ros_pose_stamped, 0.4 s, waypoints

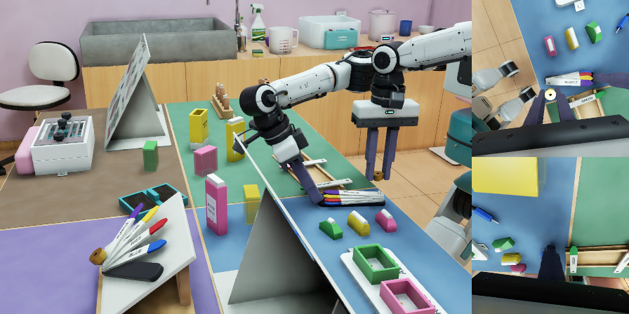R 540 -106 840, -45 23 -86, -44 -90 0, 0. L 405 -61 884, 0 0 -100, 92 -40 0, 25. Base. Camera 1124 647 1342, -42 -82 -40, -89 46 -1
right_pose: {position: {x: 0.5396, y: -0.1056, z: 0.8404}, orientation: {x: -0.940, y: 0.219, z: 0.253, w: 0.061}}
right_gripper: {position: 0.0000}
left_pose: {position: {x: 0.4054, y: -0.0614, z: 0.8845}, orientation: {x: -0.836, y: -0.548, z: 0.001, w: 0.001}}
left_gripper: {position: 0.0254}
base: {forward: 0.0000, left: 0.0000, turn_left: 0.000}

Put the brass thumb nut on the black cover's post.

right_pose: {position: {x: 0.5405, y: -0.1058, z: 0.8347}, orientation: {x: -0.941, y: 0.220, z: 0.251, w: 0.061}}
left_pose: {position: {x: 0.4047, y: -0.0624, z: 0.8767}, orientation: {x: -0.836, y: -0.549, z: 0.002, w: -0.001}}
left_gripper: {position: 0.0004}
base: {forward: -0.0002, left: 0.0002, turn_left: 0.000}
